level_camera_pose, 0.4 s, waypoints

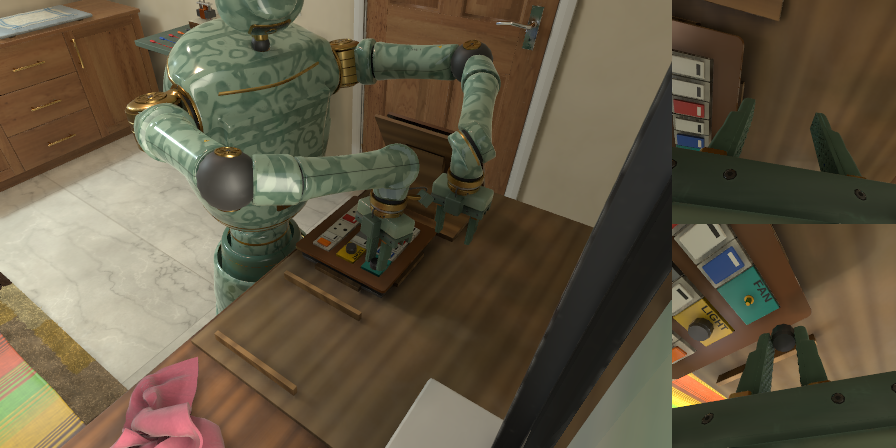R 76 631 648, -11 99 -9, 61 0 -79, 22. L 248 628 730, 0 100 0, 81 0 -59, 57. Base. Camera 740, -1 64 77, 100 1 0
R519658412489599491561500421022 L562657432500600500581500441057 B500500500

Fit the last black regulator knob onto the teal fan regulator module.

R520661423488599495541500409000
